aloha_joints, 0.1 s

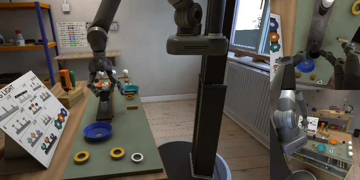R joints -45 43 -10 110 6 33 168, 466 307 151, 0 0 -100, -87 -49 0, 29, tips 0 -29 175, 30 95 176, 0 24 177, -30 94 177. Torso joints 889. Base. Camera 123 1091 476, 21 -91 -35, -98 -21 -3
[-0.789, 0.753, -0.171, 1.913, 0.100, 0.574, 2.934, 0.19, 0.000, -0.029, 0.175, 0.030, 0.095, 0.176, 0.000, 0.024, 0.177, -0.030, 0.094, 0.177, 0.889, 0.000, 0.000, 0.000]

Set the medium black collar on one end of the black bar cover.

[-0.829, 0.814, -0.218, 1.901, 0.221, 0.535, 2.853, 0.10, 0.000, -0.017, 0.172, 0.030, 0.095, 0.176, 0.000, 0.007, 0.172, -0.030, 0.094, 0.177, 0.890, 0.000, 0.000, 0.000]
